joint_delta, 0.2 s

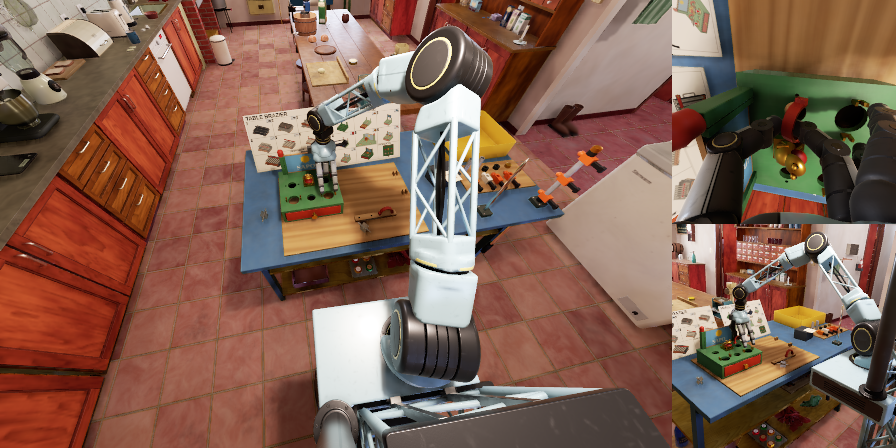R joints 15 48 38 92 -42 46 -144, 812 139 145, 14 1 -99, -99 -8 -14, 0, tips 0 -13 174, 30 112 167, 0 8 176, -30 112 167. Torso joints 560. Base. Camera 11 193 860, 57 -8 -82, -14 -99 0

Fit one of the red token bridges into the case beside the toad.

R500499499501497494501500t500499501i500494503m500500501r500497502 B500500500
